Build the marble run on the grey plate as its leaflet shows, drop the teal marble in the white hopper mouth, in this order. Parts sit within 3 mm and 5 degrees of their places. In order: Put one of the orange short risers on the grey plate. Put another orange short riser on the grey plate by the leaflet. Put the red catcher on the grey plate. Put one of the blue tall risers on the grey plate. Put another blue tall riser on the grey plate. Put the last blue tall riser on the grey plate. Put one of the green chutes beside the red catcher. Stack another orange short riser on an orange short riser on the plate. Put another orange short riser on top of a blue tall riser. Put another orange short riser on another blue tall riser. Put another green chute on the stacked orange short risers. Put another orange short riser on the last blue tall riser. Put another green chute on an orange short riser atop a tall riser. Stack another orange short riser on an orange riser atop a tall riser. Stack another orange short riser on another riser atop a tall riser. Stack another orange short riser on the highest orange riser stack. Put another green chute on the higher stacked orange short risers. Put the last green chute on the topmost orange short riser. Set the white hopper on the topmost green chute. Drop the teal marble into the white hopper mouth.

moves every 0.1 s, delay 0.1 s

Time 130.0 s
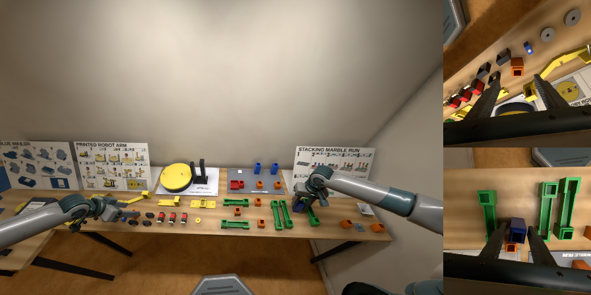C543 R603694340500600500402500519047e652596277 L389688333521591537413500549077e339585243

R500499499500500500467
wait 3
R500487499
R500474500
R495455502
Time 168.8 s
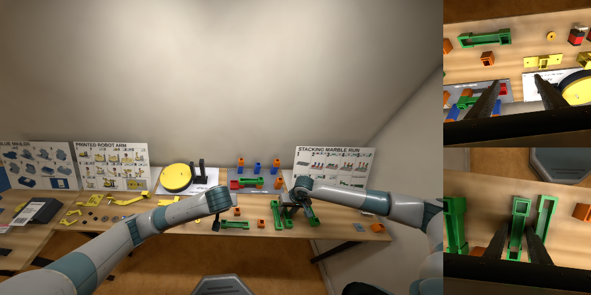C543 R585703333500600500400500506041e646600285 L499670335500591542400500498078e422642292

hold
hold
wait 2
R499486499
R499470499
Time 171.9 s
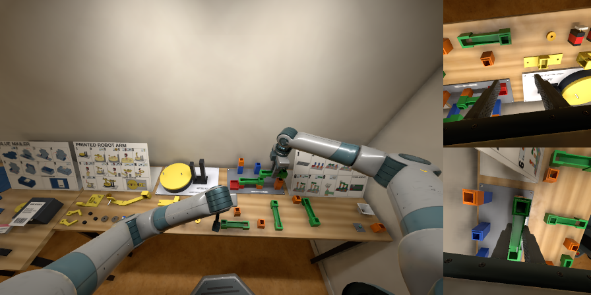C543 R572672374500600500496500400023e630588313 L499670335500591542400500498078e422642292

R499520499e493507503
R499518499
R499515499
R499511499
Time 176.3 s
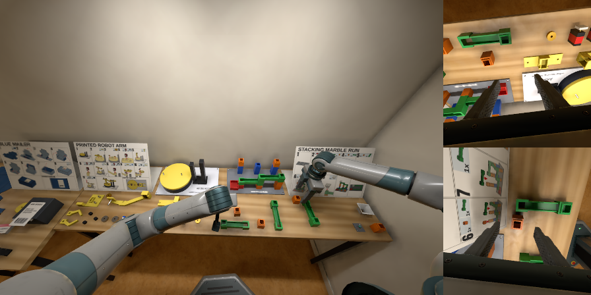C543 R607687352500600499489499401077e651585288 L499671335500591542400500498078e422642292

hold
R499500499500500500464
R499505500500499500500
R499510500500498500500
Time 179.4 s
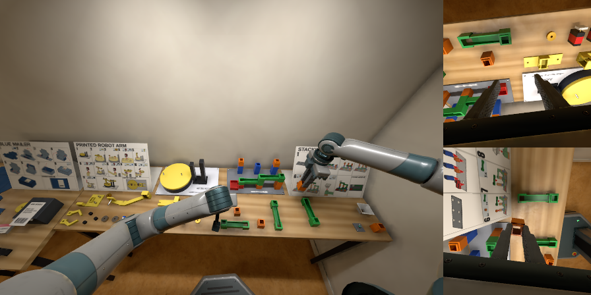C543 R602660355500600501479501402024e653576289 L499671335500591542400500498078e422642293

R436487532500542500500
R438496537500544500500
R442502544501544500500e450516553
R447505550501544500500e447514551
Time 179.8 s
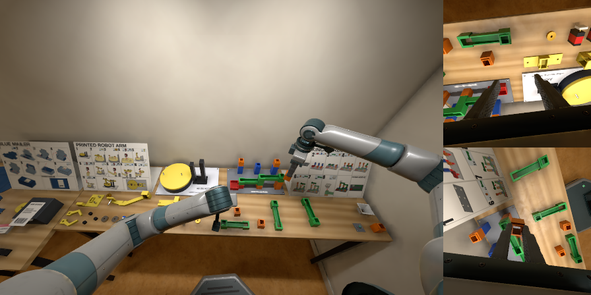C543 R584653364500600500440500420024e642579303 L499671335500591542400500498078e422642292

R453508556501544500500
R459509560501544500500
R465512562501544500500
R470515562501542500500
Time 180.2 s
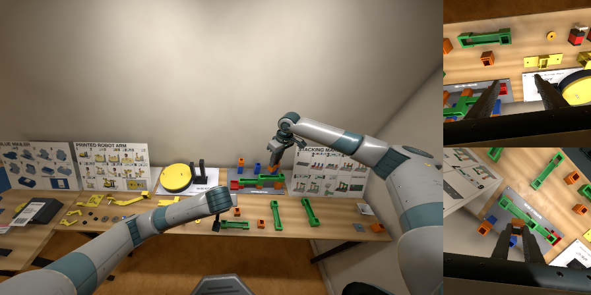C543 R569656381500600499410500455024e626584318 L499671335500591542400500498078e422642292

R476518553501536500500
R481520542502529499500
R488515526502518499500
hold
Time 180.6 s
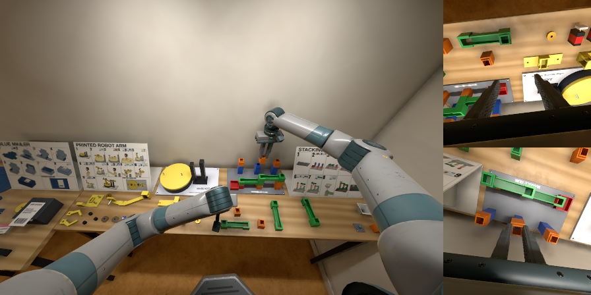C543 R560661398499600499400499495024e609587328 L499671335500591542400500498078e423642292

hold
hold
hold
hold
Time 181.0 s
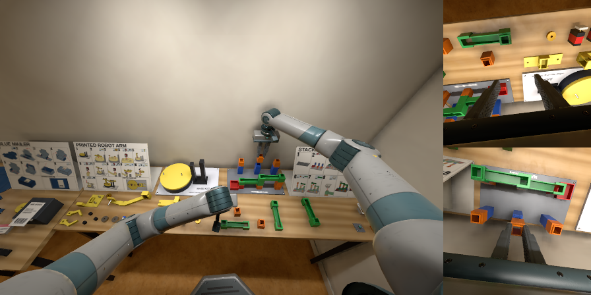C543 R559663401500600500400500503024e605589330 L499671335500591542400500498078e423642292

R499507499500501500500
R499514498
R499520498
R499520499
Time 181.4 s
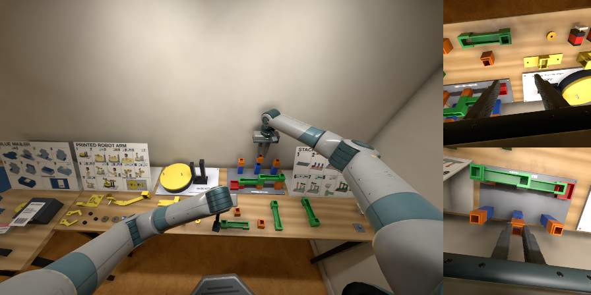C543 R559665401500600500400500504024e605589330 L499671335500591542400500498078e423642292

R499517499
R499514498e494504502
R499511498
R499508499
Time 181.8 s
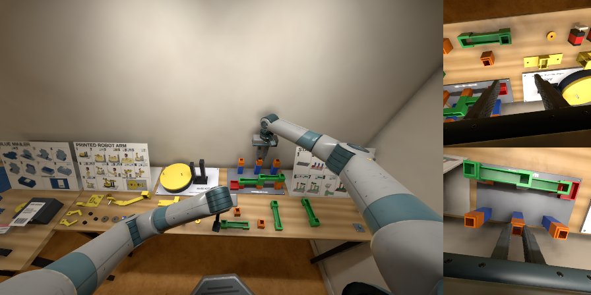C543 R559671401500600500400500504024e603592329 L499671335500591542400500498078e422642292

R500505499
hold
hold
hold
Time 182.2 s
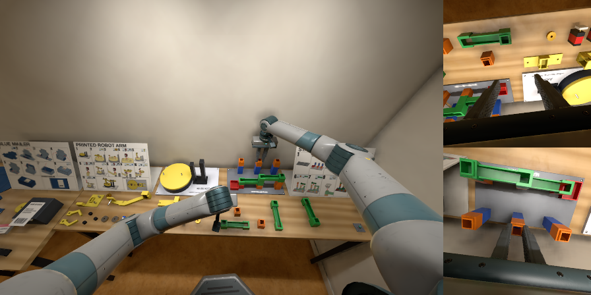C543 R559673402500600500400500504024e603592329 L499670335500591542400500498078e423642292

R499500499500500500514
hold
hold
hold
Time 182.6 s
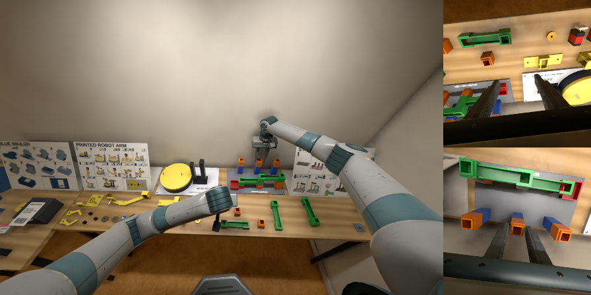C543 R559674401500600500400500504038e603592329 L499671335500591542400500498078e423642292

hold
hold
R500492498
R500481499
R501472490501500500500
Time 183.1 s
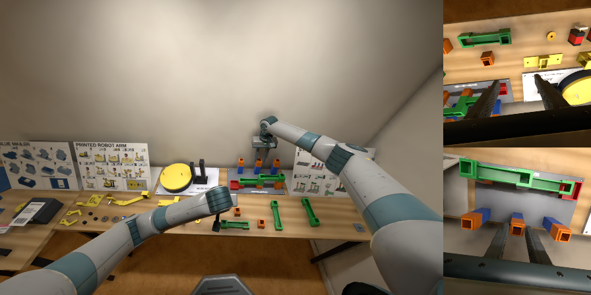C543 R559673401500600500400500504038e603592329 L499670335500591542400500498078e423642292

R504469474502500500500
R508478454503500500500
R512493438505500500500
R514508428505500500532e555508459
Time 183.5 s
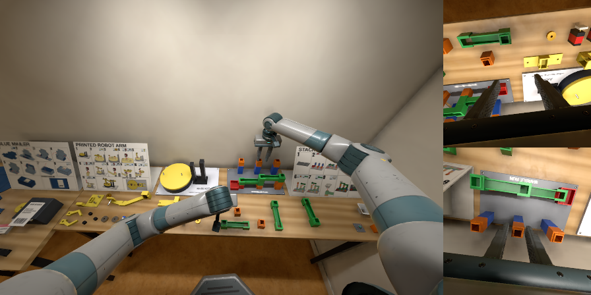C543 R561665394500600503400500504038e611590326 L499671335500591542400501498078e423642292

R514518424506501500500e552511455
R514523423505501500500e548510454
R513525422505501500500e544510453
R513526422505500500500e541509452
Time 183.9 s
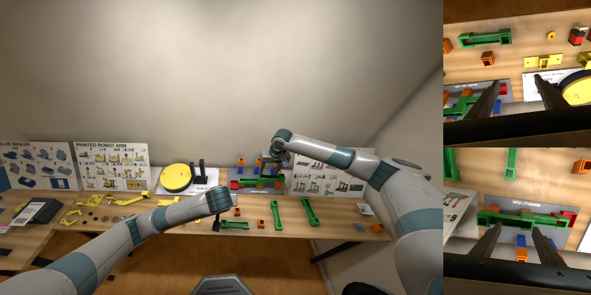C543 R565670372501600510400500505070e628593313 L499670335500591542400500498078e422642292

R514525422506500500500e538508452
R514525423506500500500e534507452
R513526425506500500500e530508453
R511527434e524507459
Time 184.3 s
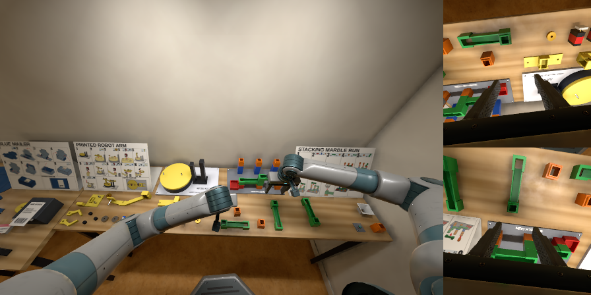C543 R570679349501599517400501505070e640595298 L499671335500591542400500498078e422642292

R508527447503500500500e516508468
R505522464502500500500
R502514480
hold
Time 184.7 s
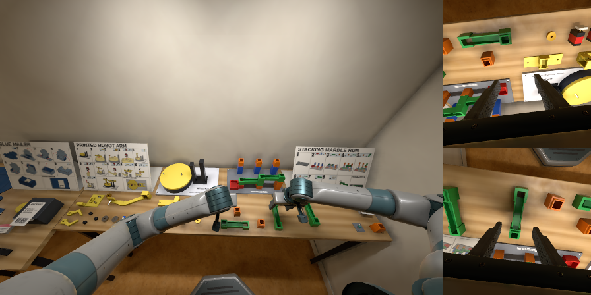C543 R572687333501598520400500505070e646598287 L499671335500591542400500498078e422642293

hold
hold
hold
R499512498500500500471
R499524498
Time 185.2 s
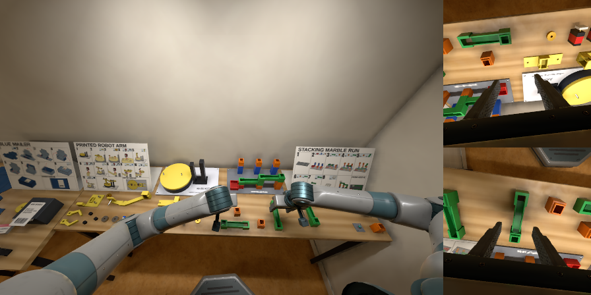C543 R573688332501598521400500505070e647598286 L499671335500591542400500498078e422642292

R499534498
R499534499
R499529499
R499523499
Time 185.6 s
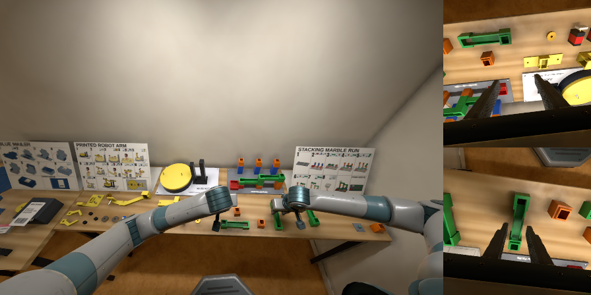C543 R573696332501598520400500505041e645602285 L499671335500591542400500498078e422642292

R500515499
R500509499
R499504499
hold
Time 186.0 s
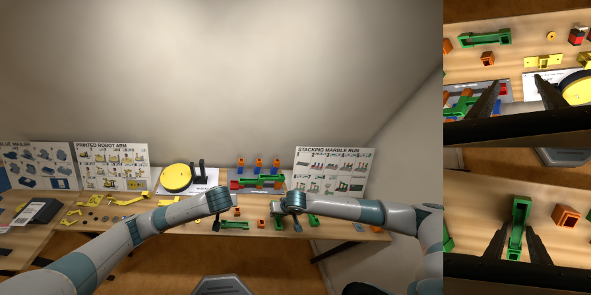C543 R573703332501598520400500505041e643605285 L499671335500591542400500498078e422642292

hold
R499499499501500500460
hold
hold
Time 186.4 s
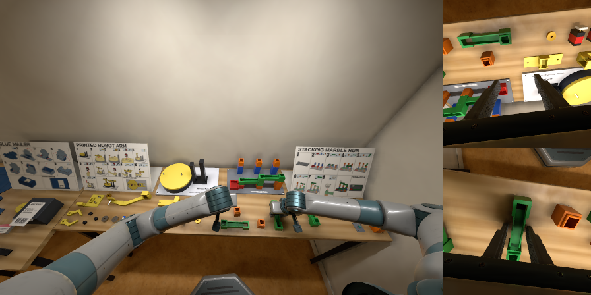C543 R573703332501598521400500505039e643606284 L499671335500591542400500498078e422642292

hold
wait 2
R499486499 L512507500
R499471499e507485504 L527515501
R499449500 L546528502
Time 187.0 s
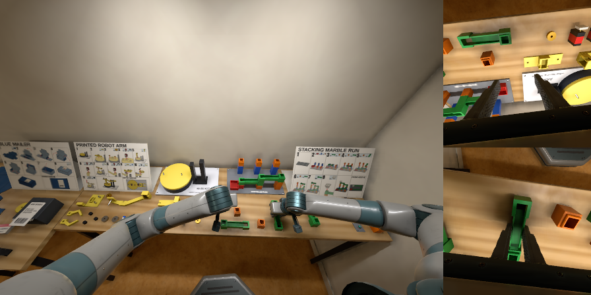C543 R573703332501598521400500505023e644606284 L500671335500591542400500498078e423642292

R501433500 L558536502
R501422503 L554540502e547507496
R502417509499500500500 L543537501500500500500e537505496
R505421524 L526526500
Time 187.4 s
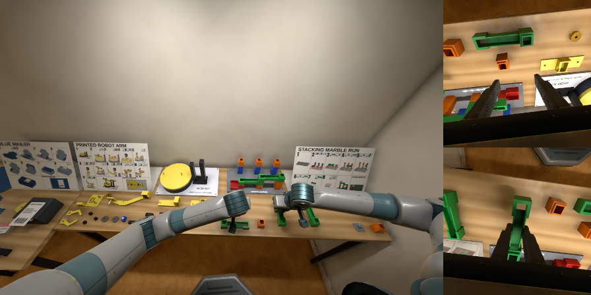C543 R573685332501598522400500505023e647597285 L515681336499591542400500498078e436644291

R508430540 L513515499
R512448558
R515466571e491482525
R518480580500499500500
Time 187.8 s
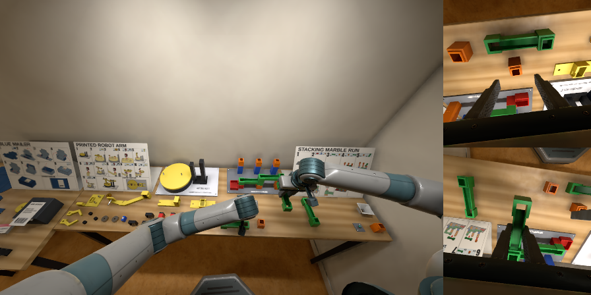C543 R575663342501598521400500505023e649587290 L521688337499591542400500498078e441645291

R519488584
R519493584
R518496581
R515502569
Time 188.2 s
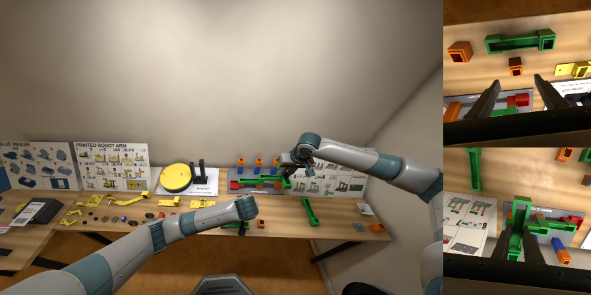C543 R581659367500598519400499504023e644585298 L521688336499591542400500498078e441645290

R512507554
R508508533
L499499499
hold
